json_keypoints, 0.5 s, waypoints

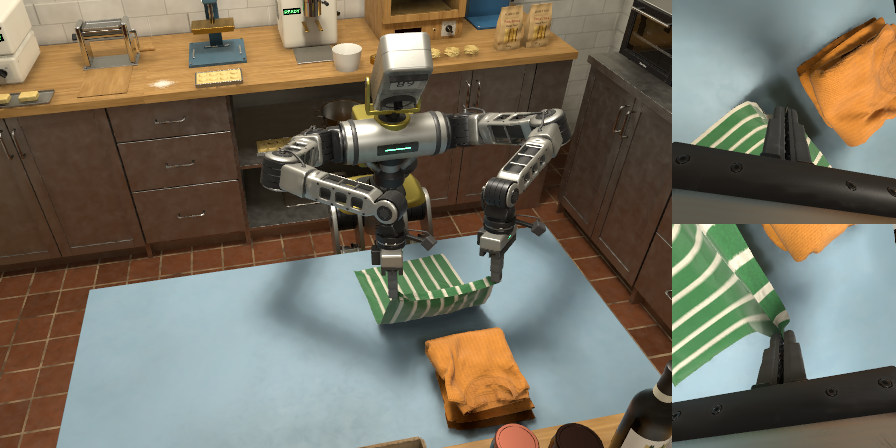R 549 -124 995, 24 0 -97, 94 -25 23, 3. L 549 124 996, 24 0 -97, 70 -69 17, 2. Base. Camera 1453 -397 1932, -78 12 -62, 18 98 -2
{"right": {"points": [520.4, -124.6, 1111.2, 538.9, -121.4, 992.1, 560.1, -127.1, 997.4]}, "left": {"points": [520.2, 124.4, 1112.2, 556.4, 116.9, 997.5, 540.9, 132.1, 993.8]}, "base": [0.0, 0.0, 0.000]}

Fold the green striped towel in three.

{"right": {"points": [518.1, -124.5, 1112.7, 536.2, -121.1, 993.5, 558.9, -127.2, 999.3]}, "left": {"points": [517.1, 123.9, 1113.3, 554.7, 116.5, 999.0, 538.8, 132.2, 995.0]}, "base": [3.0, 0.0, 0.000]}
